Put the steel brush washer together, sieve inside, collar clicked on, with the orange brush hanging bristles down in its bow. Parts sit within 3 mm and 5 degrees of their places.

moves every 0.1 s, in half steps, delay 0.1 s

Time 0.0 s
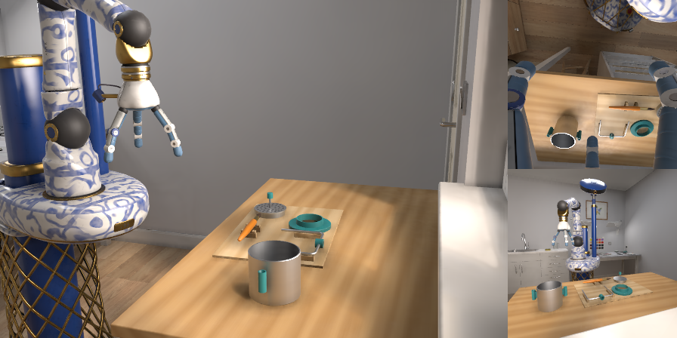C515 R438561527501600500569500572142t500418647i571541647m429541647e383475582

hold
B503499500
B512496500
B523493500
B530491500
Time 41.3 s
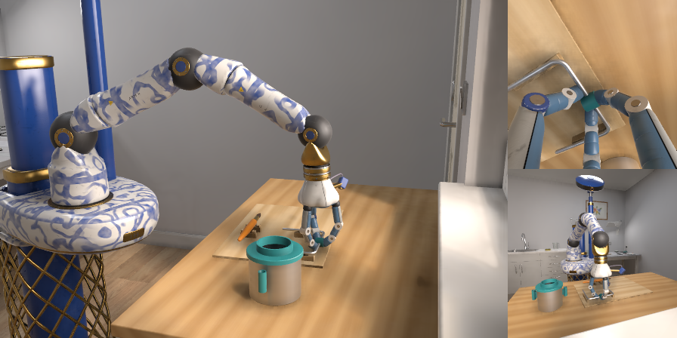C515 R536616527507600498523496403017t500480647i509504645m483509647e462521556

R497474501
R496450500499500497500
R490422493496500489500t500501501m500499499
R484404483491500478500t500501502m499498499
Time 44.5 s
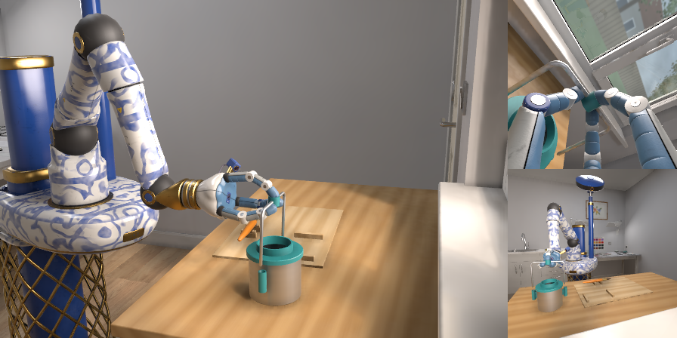C515 R506576480590495457460448424016t500481646i508505645m483510648e423503518

Rm503500496
Rt500503500m506501497
R502500501499502497500t500505499m509503498
R502504501499504497500t500507498m511505499
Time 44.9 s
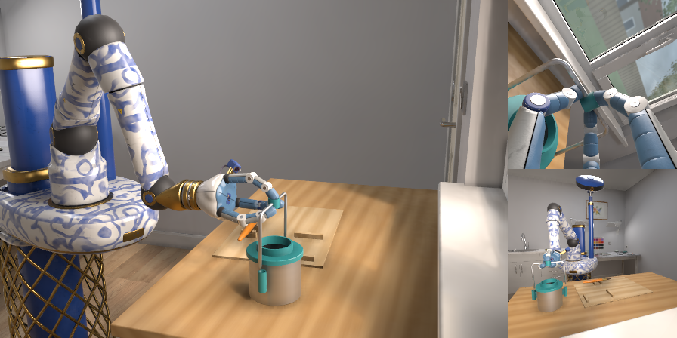C515 R506576480590494457460448424017t500479648i507504644m481508645e424504517

R503514499
R501524498
R500532500
R500538500
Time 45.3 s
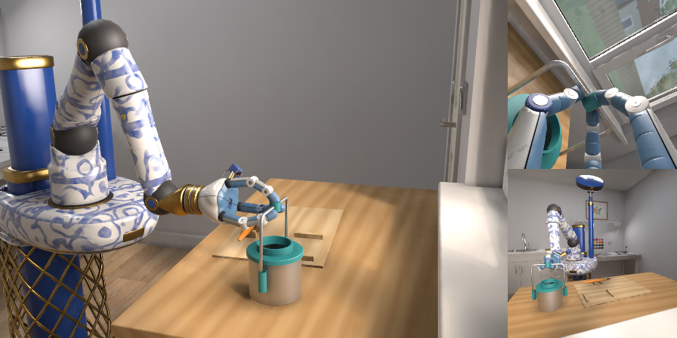C515 R506580480589493455459448425016t500481647i508505645m483510647e426508515

R498532499500496500500t500499498m502498499
R498524499498492499500
R500514500498494499500t500500497m503497498
R500506500t500503498m506500498
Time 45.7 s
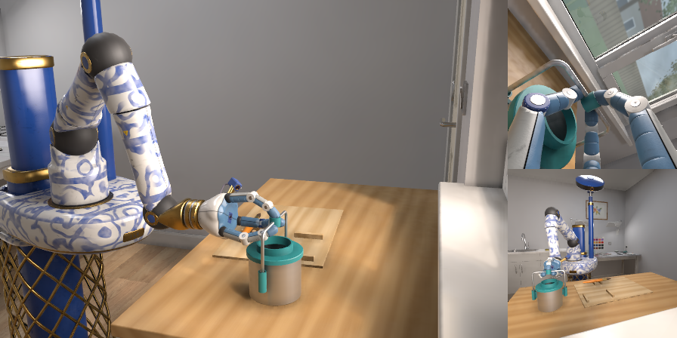C515 R506587480591493458461448424017t500478647i508503644m481508647e428513511

Rt500506498m508502498
Rt500508499m509504498
Rt500498500i497499498m497502500
Rt500486499i508504499m491504499
Rt500490496m491502498
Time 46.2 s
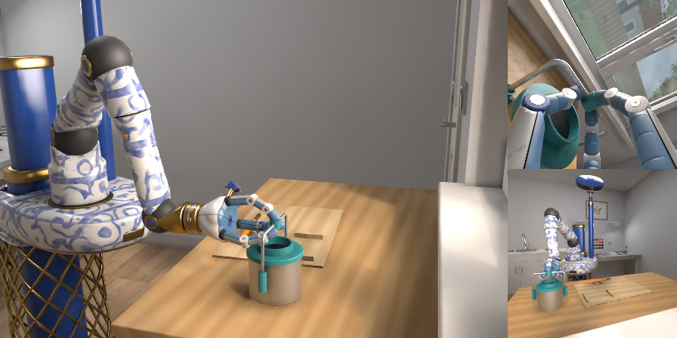C515 R506587480591493459461448424021t500476646i509505644m480509646e428513511

Rt500489497i509503499m492503498
Rt500494500i508504498m492505500
Rt500497502i511507501m496505501
Rt500500503i512508503m498504502
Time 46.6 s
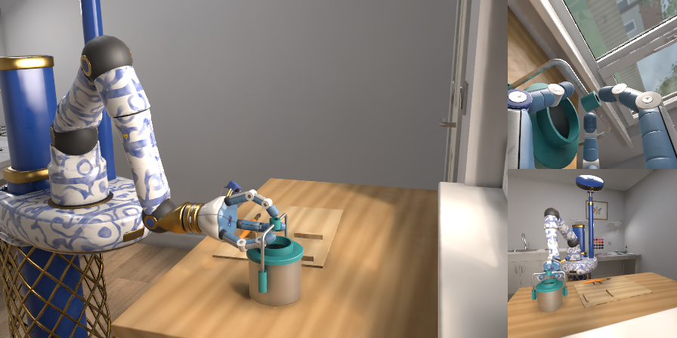C515 R506587480591493459461448424043t500465645i519510642m470514645e428513511

Ri509506504
hold
Rm501501500
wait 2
R480500508
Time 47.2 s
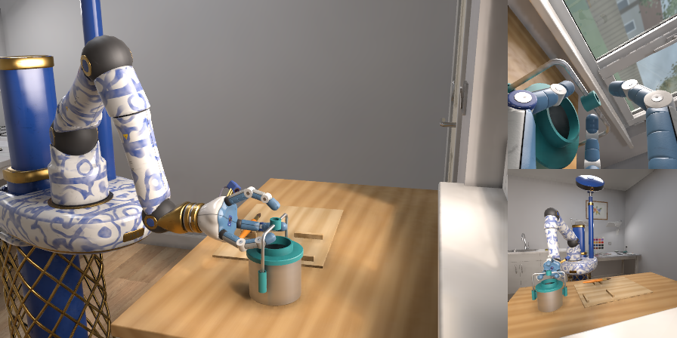C515 R506587480591493459461448424050t500466647i528515646m471517647e428513511

R457500520
R441498525
R438494528
R457470526
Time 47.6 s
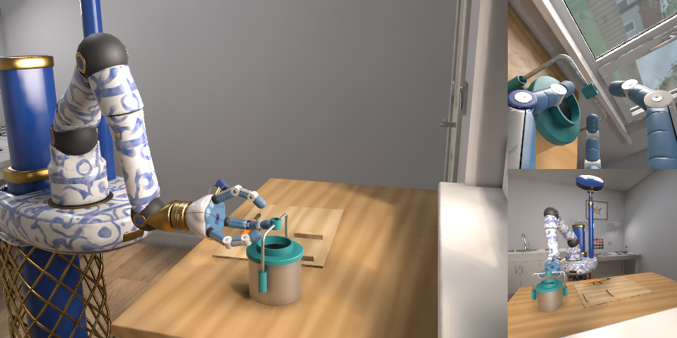C515 R496587484591493459461448424050t500466647i528515646m471517647e424511511

R483440523
R508416530502500501500
R524406542508502502500
R527432550529510500500
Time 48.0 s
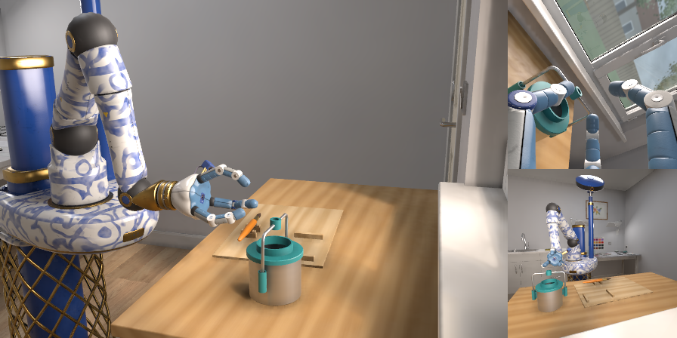C515 R494573490591494458461449423050t500466647i528515646m471517647e417495524

R523468553549520499500
R516492545559528497500
R512502541560532495500
R509508537559534493500
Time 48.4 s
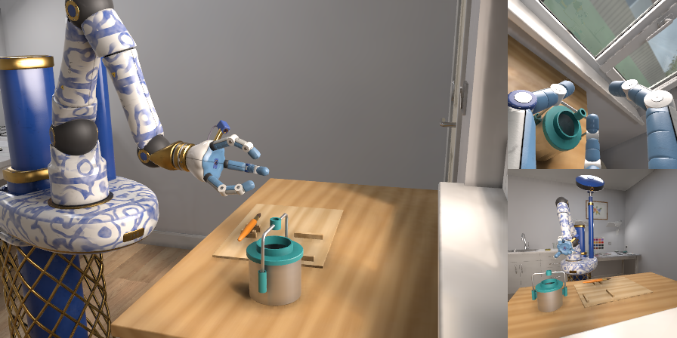C515 R499566501583510445448480417050t500466647i528516646m471517647e414485541

R510512536558534490500
R507516537555536486500
R505518536554538484500
R505520536555538482500
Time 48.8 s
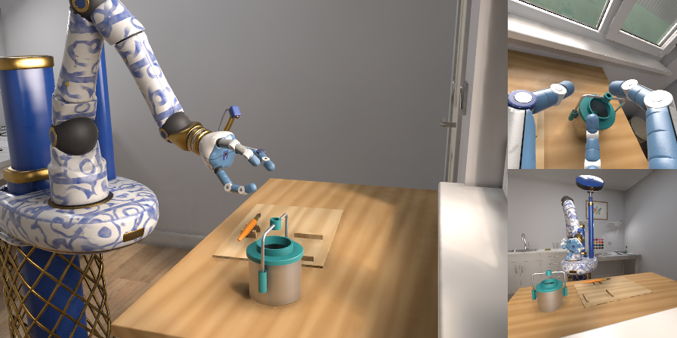C515 R500570509569529434428520434050t500466647i528516646m471517647e414482548

R505522536553536481500
R505524536552536478500
R503526535552538478500
R501528536552538478500
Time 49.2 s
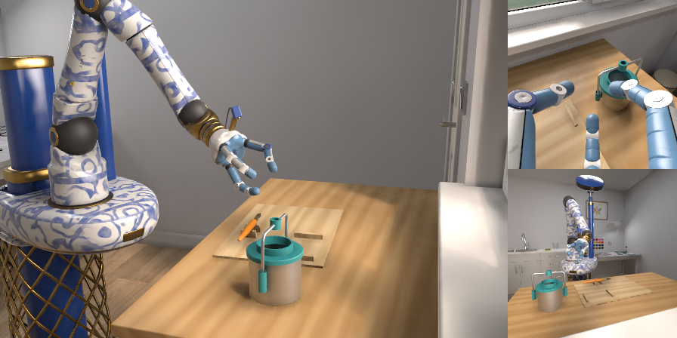C515 R501576517557547432421553471050t500466647i528516646m471517647e416483550

R500528538551536477500
R499528535552536478500
R496530536554536479500
R496530536553534481500
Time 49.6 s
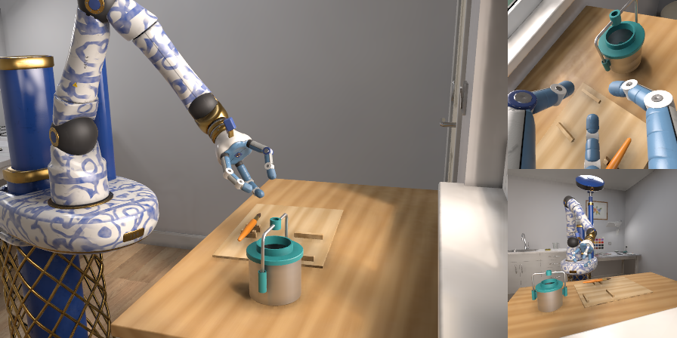C515 R501583525548564440430569517050t500466647i528516646m471517647e417483550

R494532537552534483500
R492532536556536485500
R491532538557536487500
R489530537555536491500
